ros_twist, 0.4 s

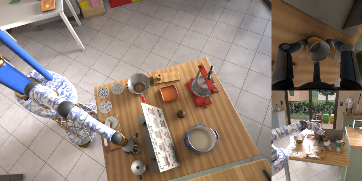R 774 -7 35, 41 2 -91, 53 -82 22, 56, tips 0 -35 147, 31 18 146, -31 18 146. Base. Camera 951 -51 1264, -28 33 -90, 88 46 -11

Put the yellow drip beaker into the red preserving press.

twist: {linear: {x: -0.001, y: 0.002, z: 0.018}, angular: {x: 0.00, y: 0.00, z: 0.00}}
gripper: {position: 0.039}
thumb: {thumb_x: 0.000, thumb_y: 0.010, thumb_z: -0.003}
index: {index_x: -0.013, index_y: -0.008, index_z: -0.005}
middle: {middle_x: 0.013, middle_y: -0.007, middle_z: -0.005}
cmd_vel: {linear: {x: 0.000, y: 0.000}, angular: {z: 0.000}}
